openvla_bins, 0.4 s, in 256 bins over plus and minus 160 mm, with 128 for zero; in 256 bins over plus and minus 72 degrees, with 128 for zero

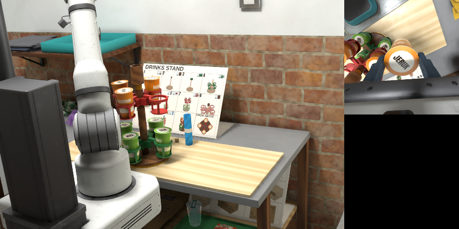R -297 -203 1687, 8 94 33, -58 -23 78, 64. Camera 714, -8 -94 -32

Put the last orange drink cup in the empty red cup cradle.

181 95 59 128 140 133 140
